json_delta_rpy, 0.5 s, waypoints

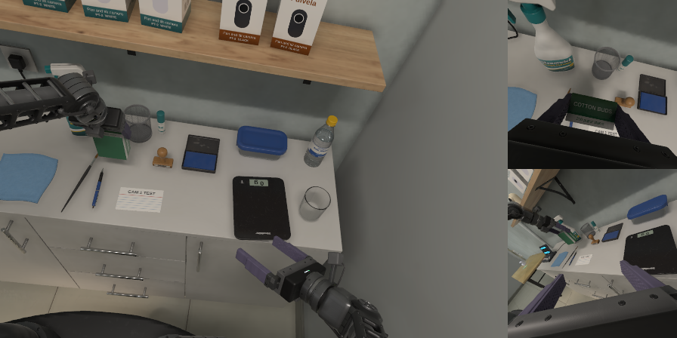R 326 -306 996, 64 66 -40, 52 -75 -40, 110. L 620 114 978, 42 0 -91, 0 -100 0, 78. Camera -1 -181 1750, 59 -11 -80, 5 -99 16

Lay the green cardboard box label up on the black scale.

{"right": {"position": {"x": 0.5, "y": 0.2, "z": -0.2}, "rotation": {"roll": -0.1, "pitch": 0.0, "yaw": 0.0}}, "left": {"position": {"x": -3.2, "y": -15.6, "z": 2.0}, "rotation": {"roll": -0.7, "pitch": -0.9, "yaw": -2.0}}}
